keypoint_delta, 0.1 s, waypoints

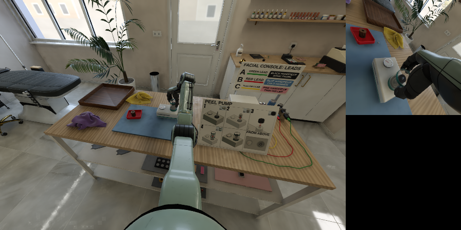R 5 551 761, 1 100 0, -52 0 86, 62, tips 20 15 149, 31 97 150, 8 97 150, -13 48 80. Camera 691, 0 66 75, 100 0 0

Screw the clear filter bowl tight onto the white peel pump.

R501500500507500517488499482t500505500i500495500m500495500r500500499
